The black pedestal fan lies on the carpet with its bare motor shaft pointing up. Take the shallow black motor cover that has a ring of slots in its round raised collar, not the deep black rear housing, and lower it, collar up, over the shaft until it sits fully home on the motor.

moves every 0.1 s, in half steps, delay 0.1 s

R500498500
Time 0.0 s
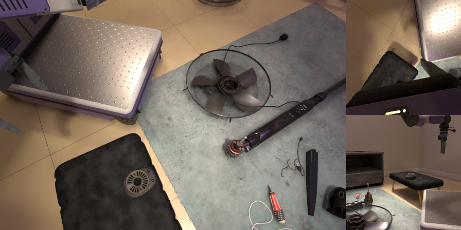C563 R411602306500600500525500597110e486538346

R510498493498504500500
R527498484498512500500
R548500470496520498500
R565502459496526496500e546472496
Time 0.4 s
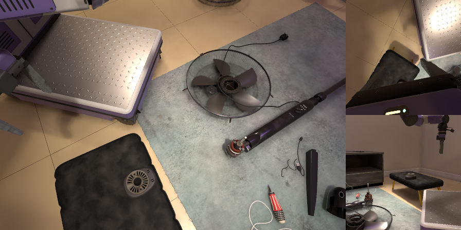C563 R415602303500600499531501595110e488537346

R579502452494532496500e556464496
R586500447494534496500e558462500
R588500445494536496500e554462502
R590500445494536496500e552460502
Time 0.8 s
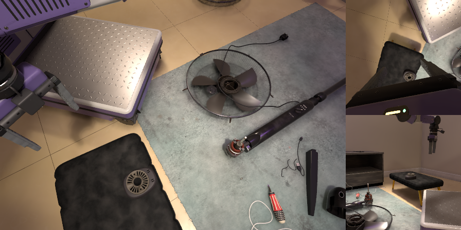C563 R433603292502600494553504585110e499530346

R590502445494536494500e548460502
R588502445494536494500e542462501
R588502443494536494500e536464501
R590500443493536492500e532464502
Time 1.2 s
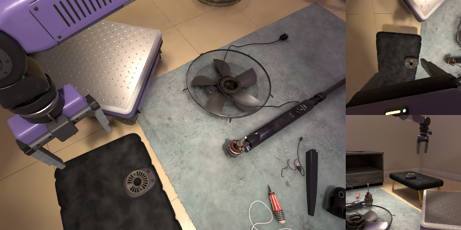C563 R453604280503599489575505566110e510521346

R580500450493534492500e526468500
R569500459496528494500e520476500
R550498470496520496500e514482499
R531498482498512496500
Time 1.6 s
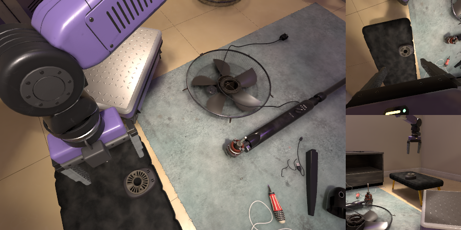C563 R470605269504599484589504545110e516514346

R513498491
R504498498
R500496500498500500500
hold
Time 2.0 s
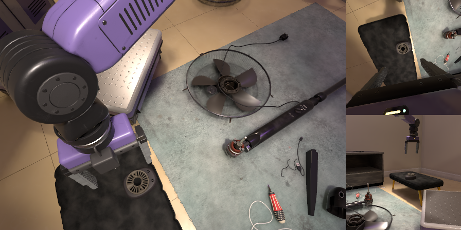C563 R472605268505598483590503543110e516513346

hold
R500502502
R500512502e500512500
R500524500e500526498
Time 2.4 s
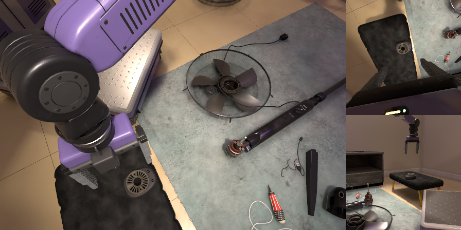C563 R472605268505598483590503543110e517513346

R498534500e500538498
R498542500e498544500
R500548502e496546500
R500544502e498544500
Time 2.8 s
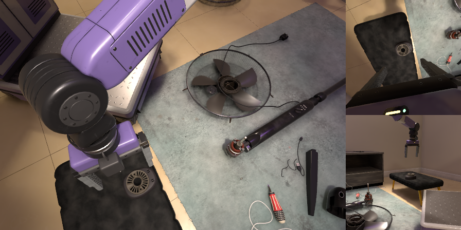C563 R472614268505598483590503543110e516521346

R500538500e500542500
R500536500e500540500
R500534500e500538500
R500536500e500538500
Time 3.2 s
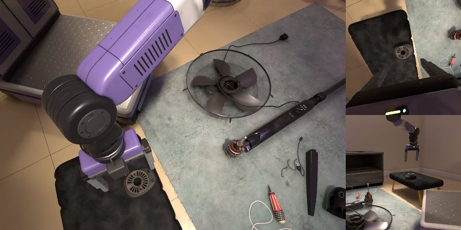C563 R472624268505598483590503543110e516530346

R500538500e500540500
R500538500e500540500
R500536500e500540500
R500536502e500540500
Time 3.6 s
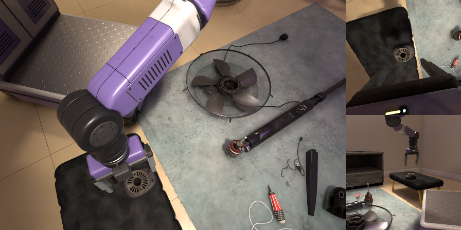C563 R472633268505598483590503543110e516539346

R500536502e500540500
R500536500e500538498
R500536500e500538498
R500530500e502536500
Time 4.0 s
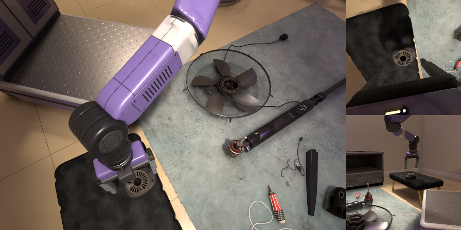C563 R472641268505598483590503543110e516548346

R500518500e504530500
R500506500
hold
hold
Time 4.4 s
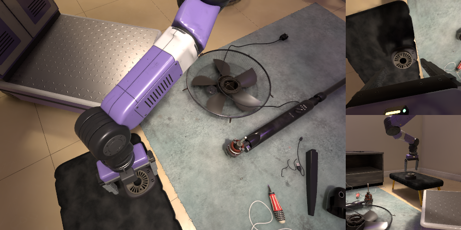C563 R472645268505598483590503543110e517554346

R498500502
hold
R500500500
R500514500
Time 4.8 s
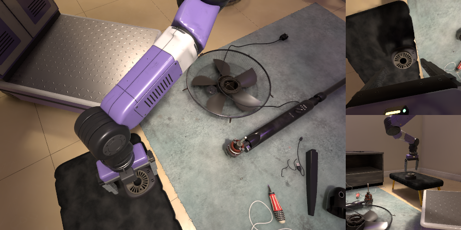C563 R472645268505598483590503543110e517554346

R498530500
R498536500
R500536500500500500478
R500528502
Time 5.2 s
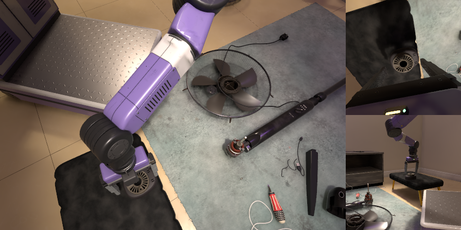C563 R472653268505598483590503544104e514558346

R500516500
hold
hold
R500498500500500500460
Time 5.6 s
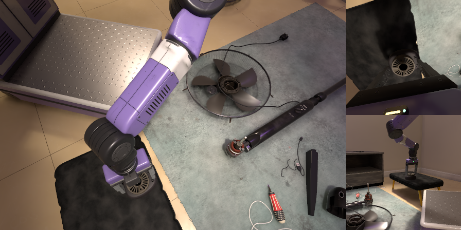C563 R472655268505598483590503543088e513559347

R500498500500500500460
R500498502500500500490
R500498502500500500490
R500498500500500500490
R498498500e502494496
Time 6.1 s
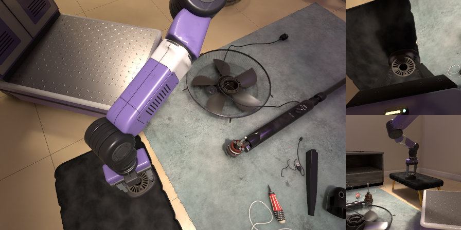C563 R472655268505598483590503543071e513559347

hold
hold
hold
R500498500
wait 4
R500496500
hold
hold
hold
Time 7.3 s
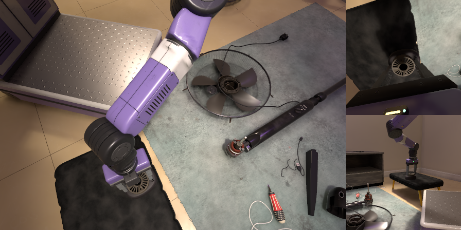C563 R472655268504598483590503543071e513558346

R502478502
R508460503
R529450508
R549450516500498498500e542472525
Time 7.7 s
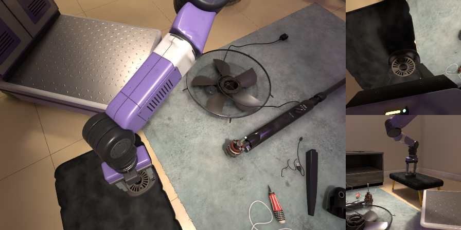C563 R475649269505598483590503543071e517555348

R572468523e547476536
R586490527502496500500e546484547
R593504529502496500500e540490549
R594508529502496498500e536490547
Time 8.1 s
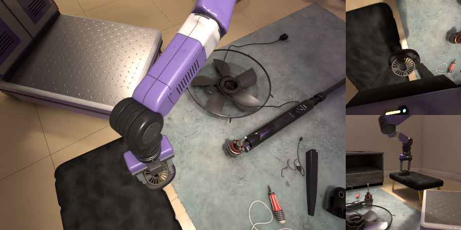C563 R493645275506598483589502546071e527551358

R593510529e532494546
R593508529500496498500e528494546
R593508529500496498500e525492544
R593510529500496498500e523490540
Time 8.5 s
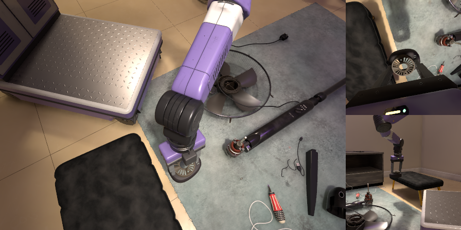C563 R511647280507598484588502548071e532550365

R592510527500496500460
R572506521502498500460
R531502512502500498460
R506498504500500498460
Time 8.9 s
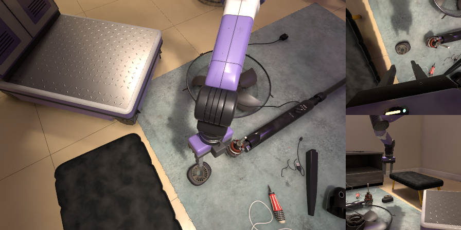C563 R528650286508599485587501549040e536549373

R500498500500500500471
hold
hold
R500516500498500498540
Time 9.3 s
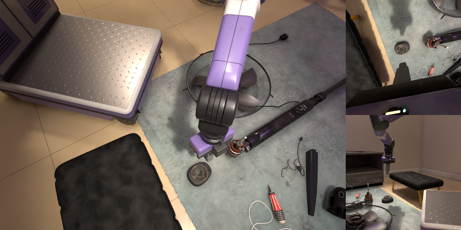C563 R528650286508599485587501549000e536549373

R500536498496500498540
R498556496494500496540
R500568496494500494540e476538496
R498580496492500495540e471542492
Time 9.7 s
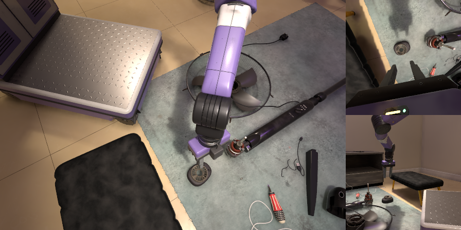C563 R528662285510598481587501549065e532556373

R500586494492500495540e463548493
R498590496492500495526e457554491
R500588496490500495500e453552490
R498580496490500495500e453546488
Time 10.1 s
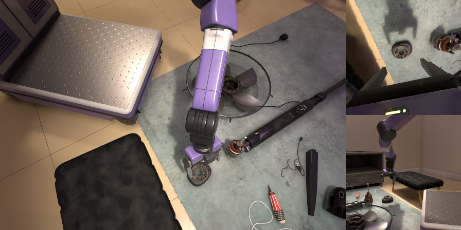C563 R528679284513596476587500549110e525564371

R498568496492500495500e457538485
R500550496494500494500
R500534498
R500520498
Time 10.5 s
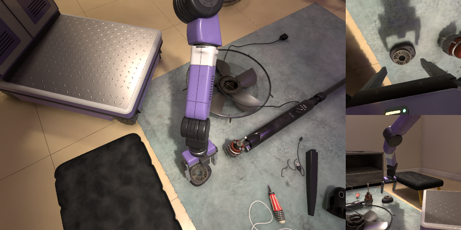C563 R528694283516594471587500549110e515574367

R500508500498498498500
R500502500
hold
hold
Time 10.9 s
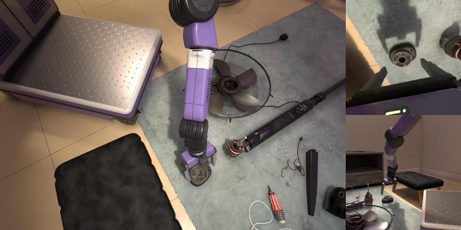C563 R528696283517594470587500550110e513575367

hold
R500514500
R498532498
R498538498
R500536498500500500478
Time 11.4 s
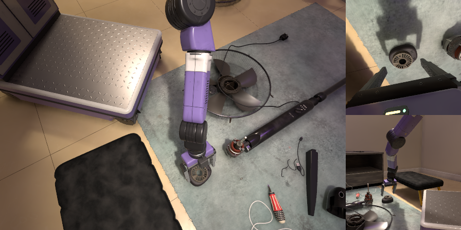C563 R528700283517594470587500550110e510576364

R500526500
R500514500
R500504500
hold
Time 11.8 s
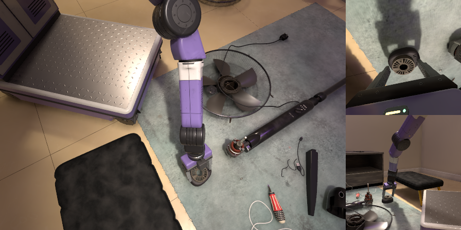C563 R528706283517594470587500550088e501579359

R500498500
R500498500500500500460
R500498500500500500460
R500496500500500500460
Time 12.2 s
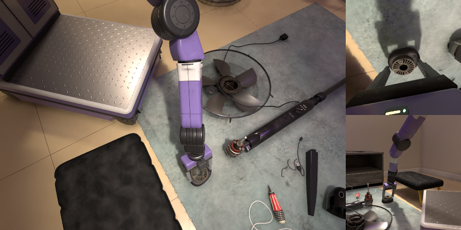C563 R527706283517594470587500550087e501579359

R500496500500500500490
R502498500500500500490
R500498500500500500490
hold
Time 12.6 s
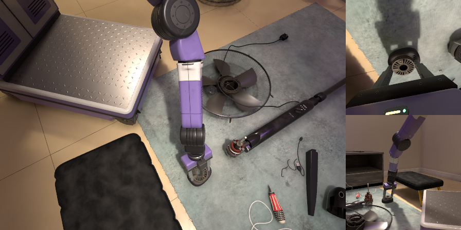C563 R528706283517594470587500550071e501579359

hold
hold
hold
R500478498
R502458498e554480530
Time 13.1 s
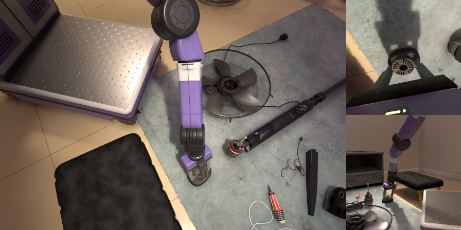C563 R527705283517594470587500550071e503579360

R508438501500502500500e571470541
R513424507500504500500e574464548
R523412510500504500500e574456550
R529408514500504502500e570452549
